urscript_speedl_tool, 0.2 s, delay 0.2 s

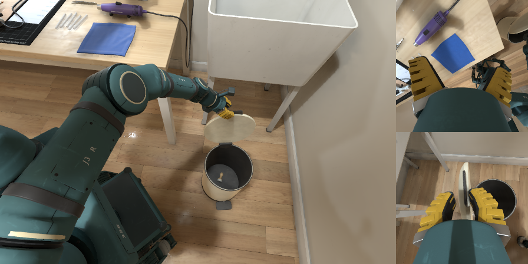R 145 661 463, 70 71 9, 13 -1 -99, 28. L -234 269 755, 0 100 0, 62 0 -79, 87. Camera 1281, 2 88 47, 100 -3 0

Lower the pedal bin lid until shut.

speedl(in_tool([-0.004, 0.122, -0.004, 0.29, 0.15, 0.32]), a=5) # right
rq_move(180) # right
speedl(in_tool([0.000, 0.000, 0.000, 0.00, 0.00, 0.00]), a=5) # left
rq_move(1) # left
